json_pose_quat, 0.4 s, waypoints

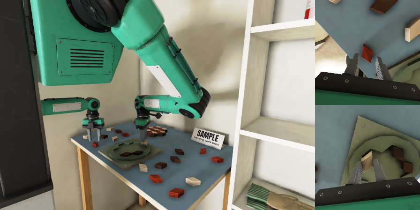R 398 147 70, -1 1 -100, -79 -61 0, 28. L 200 362 48, 0 -1 -100, 79 -61 1, 42. Camera -93 -607 452, 60 77 -21, 79 -62 0
{"right": {"position": [0.398, 0.147, 0.070], "rotation": [0.002, -0.898, 0.440, 0.005], "gripper": 0.028}, "left": {"position": [0.200, 0.362, 0.048], "rotation": [0.004, 0.897, 0.442, 0.000], "gripper": 0.042}}

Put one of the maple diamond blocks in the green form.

{"right": {"position": [0.398, 0.149, 0.069], "rotation": [0.003, -0.898, 0.441, 0.004], "gripper": 0.000}, "left": {"position": [0.199, 0.363, 0.048], "rotation": [0.004, 0.895, 0.446, 0.000]}}
